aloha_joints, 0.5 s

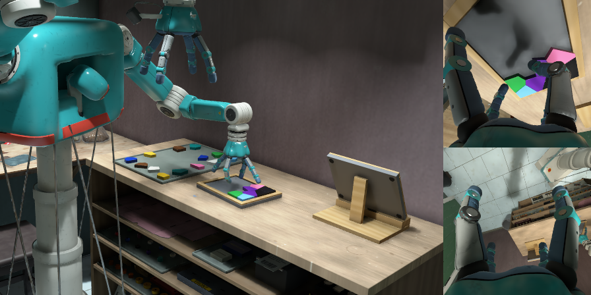R joints 108 59 -81 69 -69 105 125, 523 -295 504, 0 0 -100, 0 100 0, 126, tips 0 -73 123, 72 0 123, 0 72 123, -72 0 123. L joints 19 43 -20 94 -132 94 97, 424 379 63, 2 -4 -100, 28 96 -3, 49, tips 0 32 123, 89 0 114, 0 -31 124, -91 0 113. Torso joints 580. Base. Camera 984 -1274 676, -33 90 -28, 93 36 5
[0.327, 0.748, -0.349, 1.640, -2.301, 1.641, 1.688, 0.39, 0.000, 0.032, 0.123, 0.089, 0.000, 0.114, 0.000, -0.031, 0.124, -0.091, 0.000, 0.113, 1.881, 1.027, -1.414, 1.199, -1.207, 1.830, 2.173, 1.00, 0.000, -0.073, 0.123, 0.072, 0.000, 0.123, 0.000, 0.072, 0.123, -0.072, 0.000, 0.123, 0.580, 0.000, 0.000, 0.000]

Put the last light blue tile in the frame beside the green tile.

[0.127, 0.962, -0.174, 1.617, -2.157, 1.552, 1.521, 0.40, 0.000, 0.032, 0.123, 0.096, 0.000, 0.109, 0.000, -0.032, 0.123, -0.096, 0.000, 0.109, 1.881, 1.027, -1.414, 1.200, -1.207, 1.830, 2.174, 1.00, 0.000, -0.073, 0.123, 0.072, 0.000, 0.123, 0.000, 0.072, 0.123, -0.072, 0.000, 0.123, 0.579, 0.000, 0.000, 0.000]
